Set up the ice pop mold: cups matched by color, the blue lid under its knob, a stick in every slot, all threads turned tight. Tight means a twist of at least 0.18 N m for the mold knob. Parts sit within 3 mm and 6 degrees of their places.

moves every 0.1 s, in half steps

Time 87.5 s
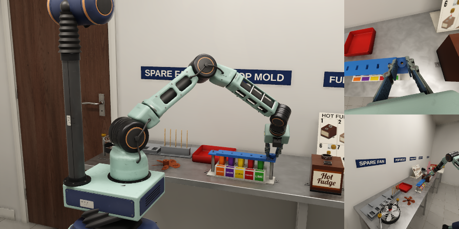C512 R612622617513574566598500481028e527525567

hold
hold
R500500500498500501500
R501502502491500501500
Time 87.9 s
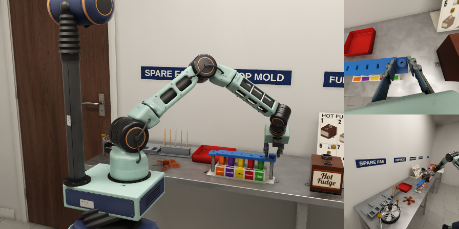C512 R612622617512574566598501481038e527525567

R500502503484500502500
R500500503476500505500
R501498502470500507500
R501500504468500506500
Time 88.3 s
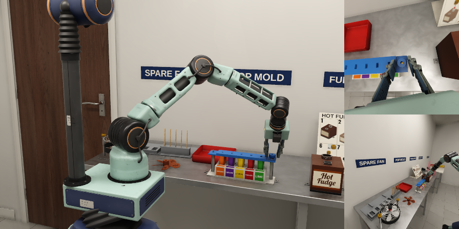C512 R612622617509585552598501481038e525527573

R500502503466500505500
R501500502466500505500
R501500502468500506500
R501502502466500508500
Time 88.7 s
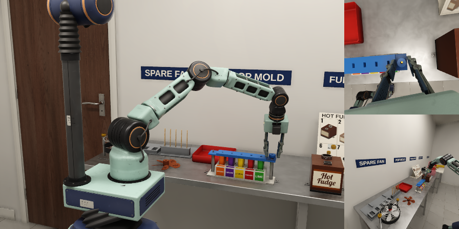C512 R612622617505596529598500481038e524535581

R500504503468500506500
R501504504469500505500
R501502502474500504500
R500504500481500504500
